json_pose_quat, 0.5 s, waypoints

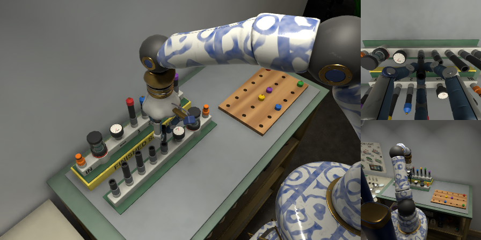R 516 241 144, 1 1 -100, 41 91 1, 12, tips 0 -14 146, 12 7 147, -13 8 146. Base. Camera 123 524 770, 48 -42 -77, -66 -75 -1
{"arm": {"position": [0.516, 0.241, 0.144], "rotation": [0.003, 0.212, 0.977, 0.004], "gripper": 0.012, "thumb": [0.000, -0.014, 0.146], "index": [0.012, 0.007, 0.147], "middle": [-0.013, 0.008, 0.146]}, "base": [0.000, 0.000, 0.000]}

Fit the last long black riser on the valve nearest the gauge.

{"arm": {"position": [0.516, 0.242, 0.135], "rotation": [0.005, 0.212, 0.977, -0.001], "gripper": 0.000, "thumb": [0.000, 0.000, 0.139], "index": [-0.007, -0.005, 0.134], "middle": [0.004, -0.002, 0.135]}}
